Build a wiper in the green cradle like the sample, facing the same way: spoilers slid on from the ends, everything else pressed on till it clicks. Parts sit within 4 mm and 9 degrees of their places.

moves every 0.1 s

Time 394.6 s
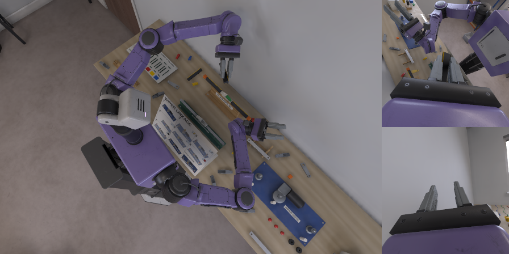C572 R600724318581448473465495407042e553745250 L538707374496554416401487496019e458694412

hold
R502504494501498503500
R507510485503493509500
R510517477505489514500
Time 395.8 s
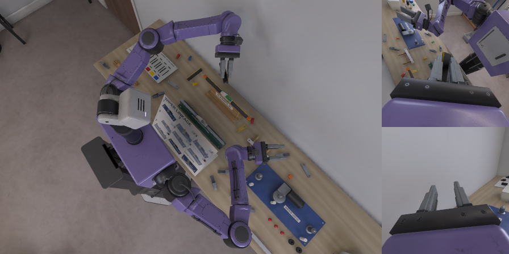C572 R605742299600491504503496400042e542729216 L537707374496554416401487496019e458694412

R493531479500484519500
R490532480499484519500
R489532481498484519500
R487531482497484519500
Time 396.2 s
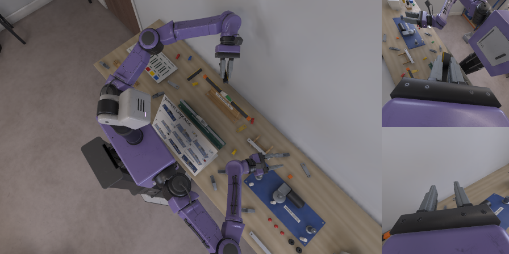C572 R602753292597513522522498402042e529721202 L537707374496554416401487496019e458694412

R486531483496483518500e460475476
R485530483495483518500e463476482
R484530484494483517500e467476486
R483530484493483517500e472477491
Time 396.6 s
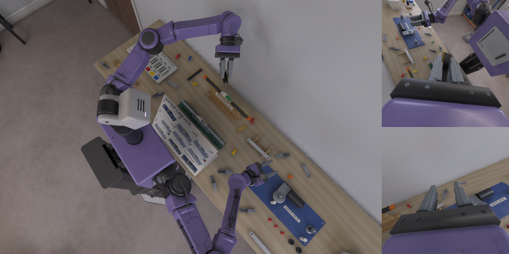C572 R597764286586534538540499409042e516713195 L537707374496554416401487496019e458694412

R482531485492483516500
R481531485491483516500
R481530485491482515500
R480529485490482514500
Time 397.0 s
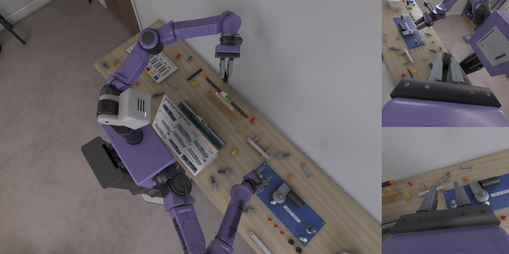C572 R591774281570553549558499418042e510705194 L537707374496554416401487496019e458694412

R480528485489483514500
R479528485489483513500
R478529486488483513500
R476532485489483511500
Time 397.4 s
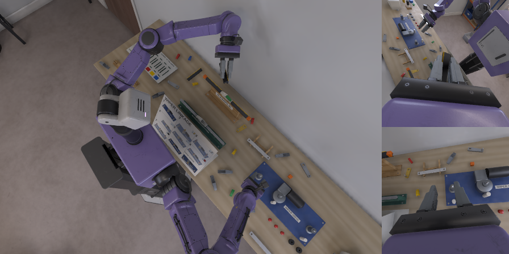C572 R584784275550569553573499432042e513691200 L537707374496555416401487496019e458694412

R472536483491485509500
R467542479494487506500
R463547475497490503500
R460549475499491501500
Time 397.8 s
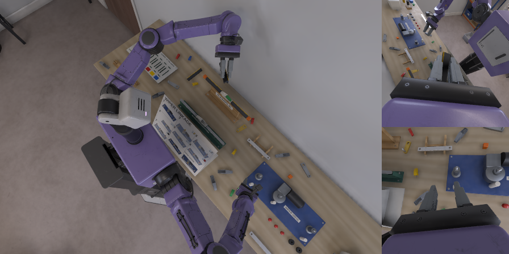C572 R575797269536577553583500444042e516689203 L538707374496554416401487496019e458694412

R459548478500492500500
R463542482500492500500
R470534486500494500500
R478524491499496501500
